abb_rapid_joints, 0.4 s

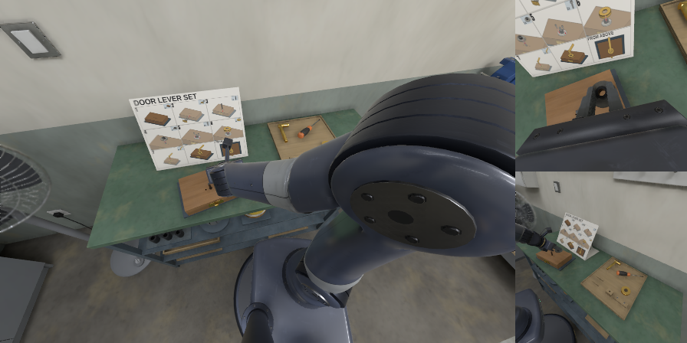R joints -55 14 118 109 -25 94, 373 296 943, 67 25 -70, 36 -93 1, 22. Torso joints 428. Camera 12 158 1442, 57 3 -82, 6 -100 0
MoveAbsJ [-55.5,13.7,117.5,109.3,-25.4,94.1], vmax, fine, tool0;
g_MoveTo 22.0;
Set_torso [427.9];

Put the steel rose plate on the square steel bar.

MoveAbsJ [-67.3,19.3,114.1,105.0,-31.3,106.1], vmax, fine, tool0;
g_MoveTo 0.4;
